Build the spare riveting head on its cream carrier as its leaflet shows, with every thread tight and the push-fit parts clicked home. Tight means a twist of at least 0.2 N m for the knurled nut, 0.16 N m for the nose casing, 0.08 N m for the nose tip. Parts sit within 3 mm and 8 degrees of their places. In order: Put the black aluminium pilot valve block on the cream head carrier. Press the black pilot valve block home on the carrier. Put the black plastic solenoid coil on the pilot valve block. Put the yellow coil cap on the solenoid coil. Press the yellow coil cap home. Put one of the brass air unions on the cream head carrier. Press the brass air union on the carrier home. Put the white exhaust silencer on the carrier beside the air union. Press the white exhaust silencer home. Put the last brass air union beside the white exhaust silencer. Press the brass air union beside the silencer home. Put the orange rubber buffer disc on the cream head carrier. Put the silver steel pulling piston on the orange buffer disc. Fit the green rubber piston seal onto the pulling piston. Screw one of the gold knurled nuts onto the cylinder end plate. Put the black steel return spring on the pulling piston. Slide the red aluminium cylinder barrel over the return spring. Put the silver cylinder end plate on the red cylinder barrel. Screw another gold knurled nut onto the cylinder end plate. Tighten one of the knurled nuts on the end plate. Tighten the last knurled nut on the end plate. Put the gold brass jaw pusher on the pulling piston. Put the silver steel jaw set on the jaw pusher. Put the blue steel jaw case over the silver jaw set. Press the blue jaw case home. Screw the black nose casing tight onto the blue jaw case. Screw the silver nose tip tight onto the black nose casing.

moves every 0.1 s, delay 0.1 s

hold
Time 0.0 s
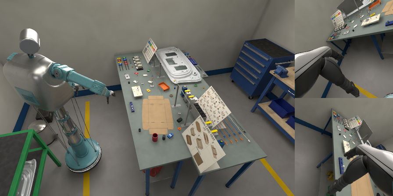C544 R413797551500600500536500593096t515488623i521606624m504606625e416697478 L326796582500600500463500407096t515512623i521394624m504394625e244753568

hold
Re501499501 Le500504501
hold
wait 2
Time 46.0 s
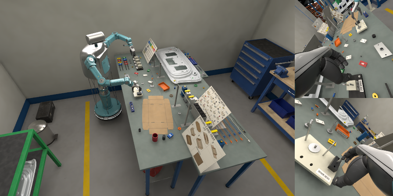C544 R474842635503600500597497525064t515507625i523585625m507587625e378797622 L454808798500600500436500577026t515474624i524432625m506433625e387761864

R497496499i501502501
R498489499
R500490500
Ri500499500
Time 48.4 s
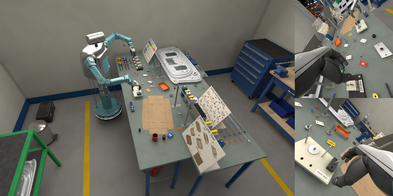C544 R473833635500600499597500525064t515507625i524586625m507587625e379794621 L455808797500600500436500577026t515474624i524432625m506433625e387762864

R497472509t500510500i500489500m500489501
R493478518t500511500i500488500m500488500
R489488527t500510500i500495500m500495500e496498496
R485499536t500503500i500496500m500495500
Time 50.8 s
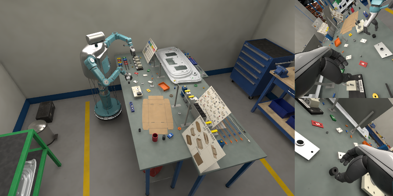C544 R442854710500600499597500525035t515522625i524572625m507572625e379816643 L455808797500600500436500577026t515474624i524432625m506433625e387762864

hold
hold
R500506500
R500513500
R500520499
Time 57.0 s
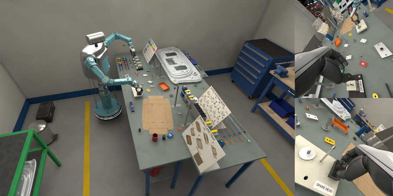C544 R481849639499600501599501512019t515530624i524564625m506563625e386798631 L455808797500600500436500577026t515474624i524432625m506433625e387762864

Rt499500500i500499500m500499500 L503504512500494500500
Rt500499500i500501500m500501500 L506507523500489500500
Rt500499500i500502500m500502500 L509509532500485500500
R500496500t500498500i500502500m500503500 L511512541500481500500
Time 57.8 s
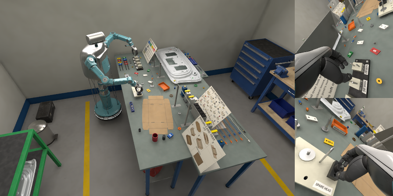C544 R480844639499600501599501512030t515524625i524569625m506569625e385797628 L462816824500600499409500541026t515474624i524432625m506433625e376763867

R473469497501494500500t501493500i500507500m500508500 L514515552501476500500
R462471496500491501500 L514515551501476499500
R454473496500489501500e464490469 L513515551501475499500
R451475495500489500500t500498500e460487469 L513515551500475500500
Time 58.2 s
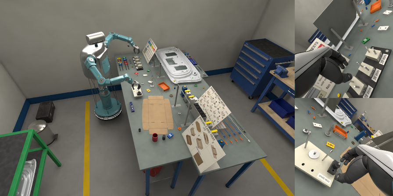C544 R468831638499600501597501523043t515518625i524576625m506577625e373794617 L468823846500600500400500507026t515474624i524432625m506433625e375763867

R450476495500489500500 L514515551500475500500
R450475495500488501500 L514516551501475500500
R449475495500488501500 L514516551501475500500
R449476495500488501500 L513516548501477500500
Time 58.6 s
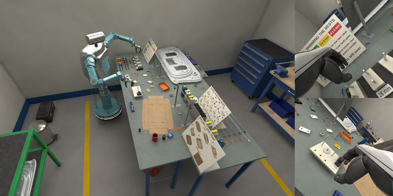C544 R447821636500600500592500538045t515517625i524576625m506577625e356787606 L473829867499600499404499471026t515474624i524432625m506433625e381764866

R451476495500489501500 L513517545501478499500
R456478495501490501500 L511522537501482499500
R463482496501491501500 L508526527501486500500
R473487497501494501500 L505531516501492500500e521507491
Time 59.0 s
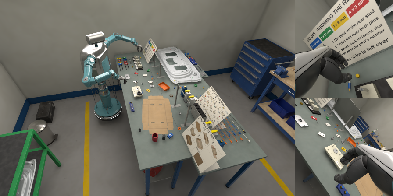C544 R427811634500600499586501551045t515517625i524576625m506577625e339775600 L478837885500600499417500445026t515474624i524432625m506433625e390767862

R483492498500496500500 L503534507500496500500
R492496499 L503531502
R497499500501499501500 L501528500
L500520500
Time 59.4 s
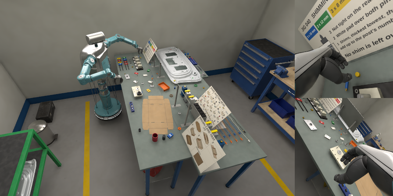C544 R421808634500600499583501556045t515517625i524576625m506577625e334770600 L479852888500600499420499440026t515474624i524432625m506433625e396770859

L500513500
L500506500
hold
hold
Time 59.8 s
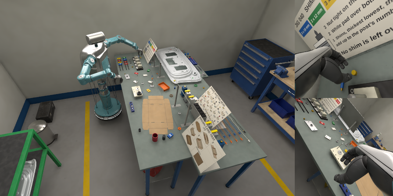C544 R421808634499600500583501556045t515517625i524576625m506577625e335770600 L479855888500600500420500440026t515474624i524432625m506433625e398772858

L501506500
L501513500
L501521499
L501525499t500497500i500502500m500503500
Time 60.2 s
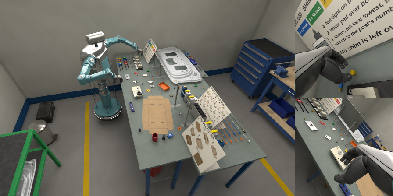C544 R421808633499600500583501556045t515517625i524576625m506577625e335770600 L479859888500600499420499440026t515474624i524432625m506433625e400775856

L501521500t500495500i500504500m500505500
L501514500t500495500i500504500m500505500
L500507500t500495500i500505500m500505500
Lt500496500i500505500
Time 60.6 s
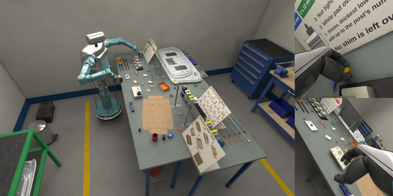C544 R421808633499600500583501556045t515517625i524576625m506577625e335770600 L480866888500600499420500440017t515469625i524436625m506438625e403779853

Lt500498500i500501500m500501500
Lt500494498i500502499m500503498
Lt500492497m500504498
Lt500493498i500502499
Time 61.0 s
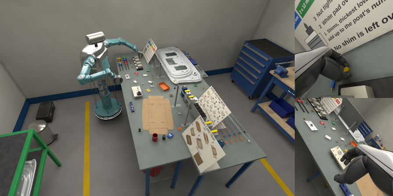C544 R421808633499600500583501556045t515517625i524576625m506577625e335770600 L479866888500600499420499440012t516467624i524439625m506441625e403779853

Li499502500
L500498500
L500494500
L500486501i500503499
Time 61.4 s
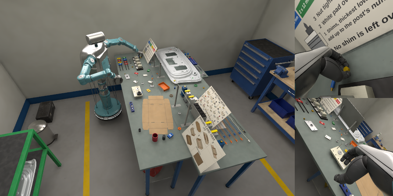C544 R421808633499600500583501556045t515517625i524576625m506577625e335770600 L480866888500600500420499440011t516466624i523439625m506441625e402778854

L500476501
L500467500
L500461500
L500457498
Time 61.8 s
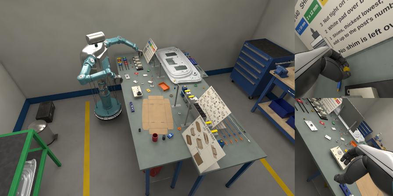C544 R421808633499600500583501556045t515517625i524576625m506577625e335770600 L480855888500600500420500440010t516466624i524440625m506441625e397771858

L499457497500501500500
L498460491500505500500
L495466483500510500500
L492472472500515500500
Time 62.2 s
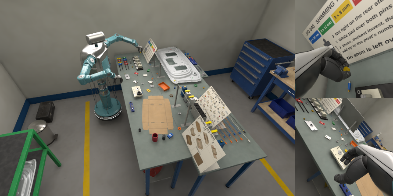C544 R421808633499600500583501556045t515517625i524576625m506577625e335770600 L479838885500600500417500444010t516466624i524440625m506441625e389766863

L490478462500521500500
L488482455500525501500
L487485450499527501500
L486486448499528500500
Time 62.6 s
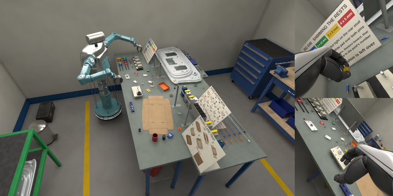C544 R421808633499600500583501556045t515517625i524576625m506577625e335770600 L474829869500600501404500472010t516466624i524440625m506441625e379763866

L486486448499529500500e486501503
Re501503501 L486487448499529501500e491503502
L487486448499529501500
L487485448499529500500
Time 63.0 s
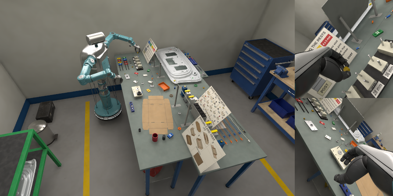C544 R421808633499600500583501556045t515517625i524576625m506577625e335771600 L468822845501600501402500518010t515466624i524440625m506441625e375763867

L485487448499529501500
L486487448499529501500
L487486448499529501500
L487486448499529501500
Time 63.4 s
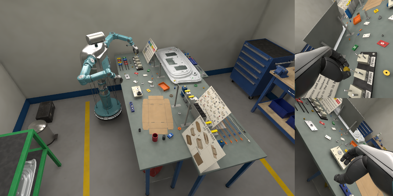C544 R421808633499600500583501556045t515517625i524576625m506577625e335771600 L462817826500600501414500552010t515466624i524440625m506441625e377763866

L486486448499529500500
L487487452499527500500
L489488458499523501500
L492491468500518501500
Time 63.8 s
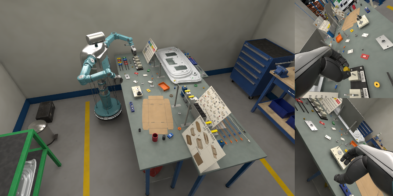C544 R421808633499600500583501556045t515517625i524576625m506577625e335771600 L457811806501600500441500581010t515466624i524440625m506441625e385762864

L494494478500512500500
L496497488499507500500
L499499495
hold
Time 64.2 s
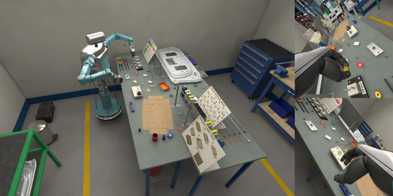C544 R421808633499600500583501556045t515517625i524576625m506577625e335771600 L455809797500600500455500589010t515466624i524440625m506441625e389762863

hold
L500500500
hold
B500497501
B501491503
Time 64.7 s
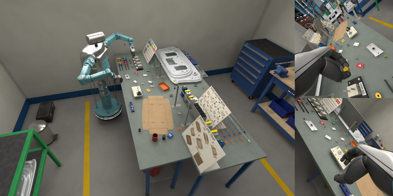C544 R421808633499600500583501556045t515517625i524576625m506577625e335771599 L455809797500600500455500589010t515466624i524440625m506441625e389762862

B502485506
B502478508
B503472509
B503467511
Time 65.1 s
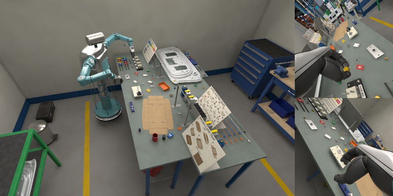C544 R422808628499600500582501558045t515517625i524576625m506577625e337771590 L453809792500600499453501588010t515466624i524440625m506441625e385762855

B504462514
B505456516
B506451517
B506447519
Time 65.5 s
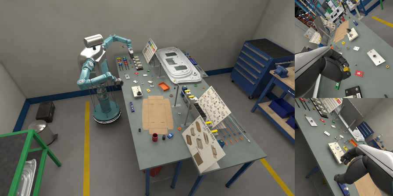C544 R425808614499600500579501561045t515517625i524576625m506577625e342771571 L449809779500600499449501586010t515466624i524440625m506441625e378762838

B506443520
B507440521
B508437522
B508434524
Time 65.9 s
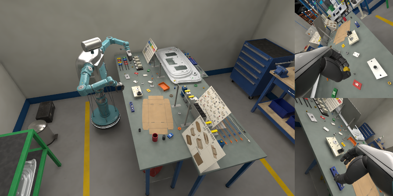C544 R431808594499600500575501566045t515517625i524576625m506577625e351771546 L444809761500600500444501583010t515466624i524440625m506441625e369762814

Lt501496499i499503499m500502500 B508431525
B508429525
B508429525
B509428525
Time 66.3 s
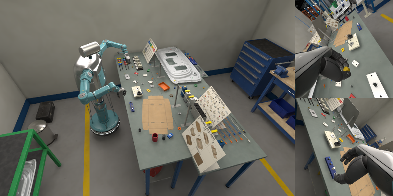C544 R439808570499600500570501571045t515517625i524576625m506577625e363771516 L439809738500600500438501578011t516466624i524440625m506441625e361762785

B509428526
B509429526
B508430525
B508431524
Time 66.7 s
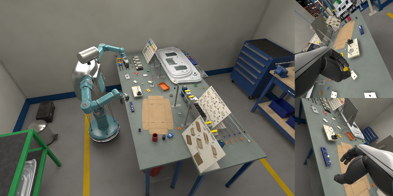C544 R450808547499600500564501577045t515517625i524576625m506577625e378771487 L437809714500600500432500573011t516466624i523440625m506441625e355762755

B508433523
B508436523
B507440522
B506443520
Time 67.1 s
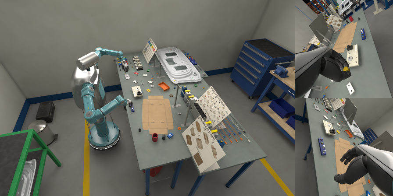C544 R461808526499600500558501581045t515517625i524576625m506577625e394771462 L436808692500600500427500568011t516466624i523440625m506441625e352762728

B506447519
B505451517
B505456516
B504462514
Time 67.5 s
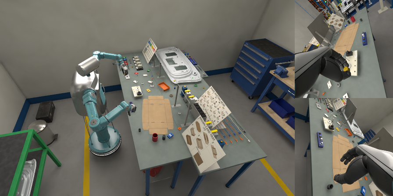C544 R471808511499600500554501584045t515517625i524576625m506577625e407771444 L437809674500600500423500564011t516466624i523440625m506441625e350762707

B504467512
B503472509
Lt499496499 B502478507
B501485506
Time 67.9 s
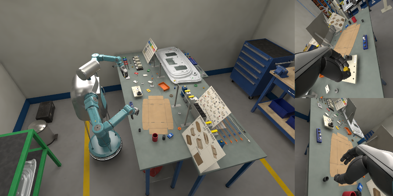C544 R477808502499600500551501586045t515517625i524576625m506577625e414771433 L438809664500600500421500561011t516466624i523440625m506441625e350762694

B501491504
hold
hold
hold
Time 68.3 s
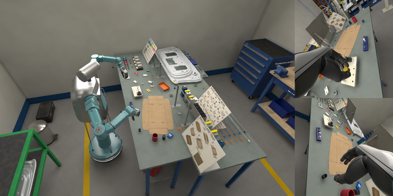C544 R479808500499600500550501587045t515517625i524576625m506577625e416771432 L438809662500600500420500561011t515466624i523440625m506441625e350762692

hold
hold
hold
L504503498500498500500
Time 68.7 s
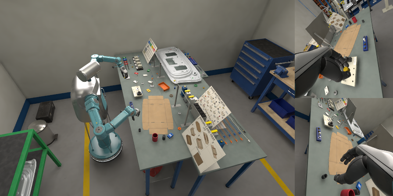C544 R479808500499600499550501587045t515517625i524576625m506577625e416771432 L438809662500600500420500561011t515466624i523440625m506441625e350762692

L508506496500496500500
L515511492500493500500
L521516489500489500500
L528521485500486500500
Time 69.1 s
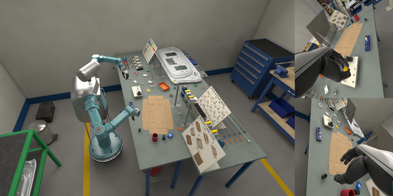C544 R479808500499600499550501587045t515517625i524576625m506577625e416771432 L442812660500600500416500554011t515466624i523440625m506441625e355763692

L533524483500483500500
L536526482500482500500
L536526481500482499500
L536526481500481499500
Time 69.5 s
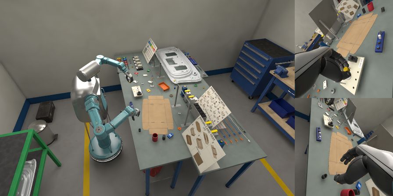C544 R479808500499600499550501587045t515517625i524576625m506577625e416771432 L456822653499600500406500533011t515466624i523440625m506441625e371766691

L536526481500481499500
L536527481501482499500
L536526482501482499500t501495499m500503498
L532522484500484499500e537512480
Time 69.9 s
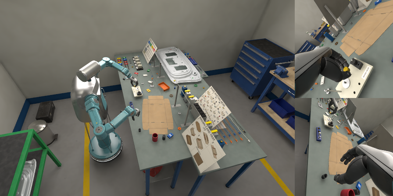C544 R479808500499600499550501587045t515517625i524576625m506577625e416771432 L471833644500600500400500507011t515466624i523440625m506441625e388772684

L526518487500487500500
L518513492501490500500
L511509494500494499500
L505504497500497499500
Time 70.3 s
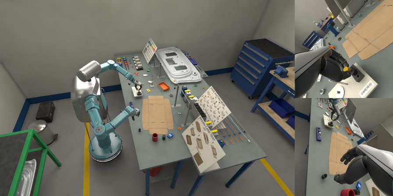C544 R479808500499600499550501587045t515517625i524576625m506577625e416771432 L481840640500600500401500490010t516466624i523440625m506441625e398775678

hold
hold
L500502501499500500500
L500504503498500500500
